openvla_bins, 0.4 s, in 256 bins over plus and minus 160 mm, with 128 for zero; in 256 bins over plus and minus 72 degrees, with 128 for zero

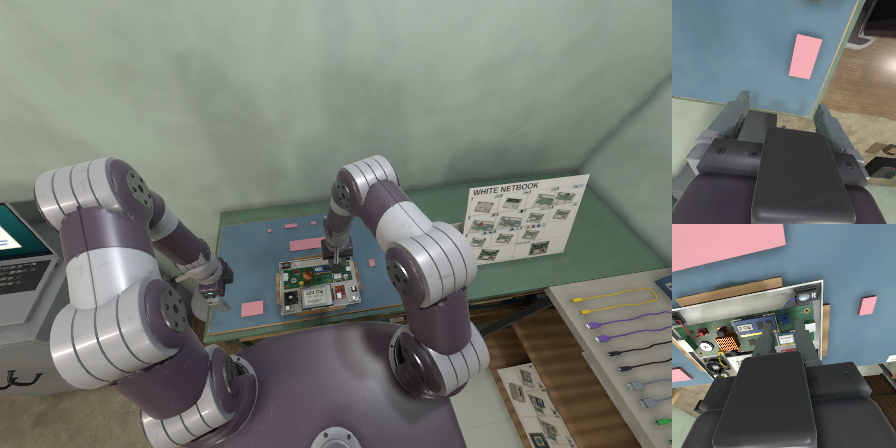R 2 131 877, 0 58 81, 99 -13 9, 30. L -324 198 753, 0 58 82, 15 81 -57, 94. Base. Camera 853, 0 -58 -81

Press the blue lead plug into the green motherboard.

128 128 128 128 125 124 51 128 128 128 128 128 128 254 128 128 128
